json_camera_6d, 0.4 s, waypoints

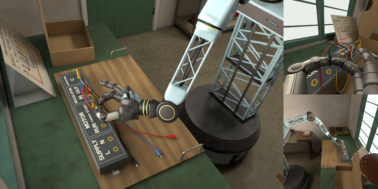R -168 40 971, -96 -4 28, 23 -68 70, 5, tips 0 -17 158, 30 93 177, 0 11 161, -30 94 177. Camera 847, 7 -70 -71
{"arm": {"position": [-0.168, 0.040, 0.971], "rotation": [-0.162, -0.733, -0.661, 0.234, -0.679, 0.696], "gripper": 0.005, "thumb": [0.000, -0.017, 0.158], "index": [0.030, 0.093, 0.177], "middle": [0.000, 0.011, 0.161], "ring": [-0.030, 0.094, 0.177]}}

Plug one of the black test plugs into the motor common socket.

{"arm": {"position": [-0.167, 0.054, 0.983], "rotation": [-0.126, -0.745, -0.655, 0.232, -0.664, 0.711], "gripper": 0.000, "thumb": [0.000, -0.009, 0.154], "index": [0.030, 0.093, 0.177], "middle": [0.000, -0.004, 0.152], "ring": [-0.030, 0.093, 0.177]}}
